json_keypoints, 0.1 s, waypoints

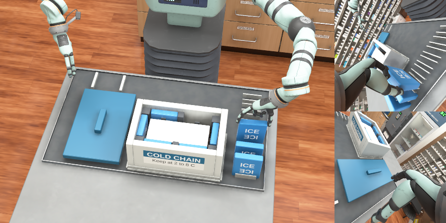R 453 -347 203, 0 0 -100, 90 43 0, 81, tips 13 -16 101, 17 93 103, 3 95 103. L 588 323 168, 18 6 -98, 10 99 8, 46, tips 15 -11 106, 16 -29 61, 1 -109 101. Base. Camera 1767 199 1579, -64 -10 -76, -15 99 0
{"right": {"points": [453.6, -346.6, 322.8, 408.1, -368.6, 202.9, 498.9, -325.3, 202.7], "thumb": [12.7, -15.6, 100.6], "index": [17.3, 92.9, 102.7], "middle": [3.5, 94.5, 102.7]}, "left": {"points": [566.6, 315.6, 285.6, 590.9, 356.0, 170.4, 584.3, 290.4, 165.0], "thumb": [15.0, -10.5, 106.4], "index": [16.4, -29.2, 60.8], "middle": [1.3, -109.4, 100.5]}, "base": [0.0, 0.0, 0.000]}

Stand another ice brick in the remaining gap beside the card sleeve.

{"right": {"points": [453.7, -347.0, 322.3, 408.2, -369.0, 202.5, 499.3, -326.5, 202.2], "thumb": [12.5, -15.6, 100.6], "index": [17.4, 94.4, 101.4], "middle": [3.5, 94.6, 102.6]}, "left": {"points": [566.9, 308.7, 356.5, 590.0, 340.3, 240.3, 584.6, 289.6, 236.6], "thumb": [14.8, -29.3, 104.1], "index": [16.3, -28.5, 61.6], "middle": [2.2, -96.3, 106.3]}, "base": [-0.1, 0.1, 0.000]}
